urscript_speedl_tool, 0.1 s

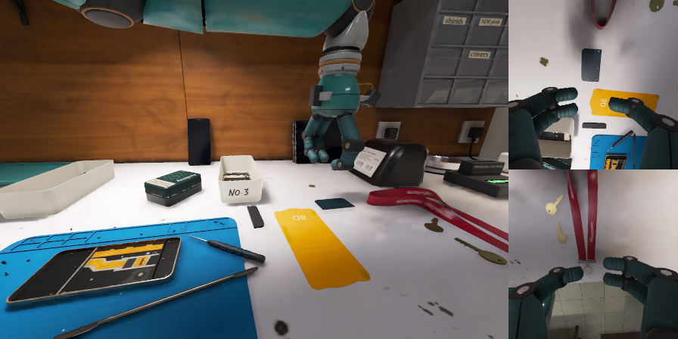R 373 64 177, 3 100 0, 100 -3 7, 24, tips 0 -21 129, 12 20 131, -12 20 131. L 131 94 327, -1 100 0, 19 0 -98, 38, tips 0 28 129, 12 -27 131, -12 -27 131. Base. Head 3 17. Camera 928, 0 30 96, 100 0 0

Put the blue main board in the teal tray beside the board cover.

speedl(in_tool([0.000, 0.000, 0.000, 0.00, 0.00, 0.00]), a=5) # right
rq_move(206) # right
set_thumb([0.000, 0.000, 0.000]) # right
set_index([0.000, 0.000, 0.000]) # right
set_middle([0.000, 0.000, 0.000]) # right
speedl(in_tool([0.073, -0.017, 0.075, 0.02, 0.01, 0.03]), a=5) # left
rq_move(179) # left
set_thumb([0.000, 0.000, 0.000]) # left
set_index([0.000, 0.000, 0.000]) # left
set_middle([0.000, 0.000, 0.000]) # left
set_base([0.000, 0.000, 0.00])
set_head([0.00, 0.00])
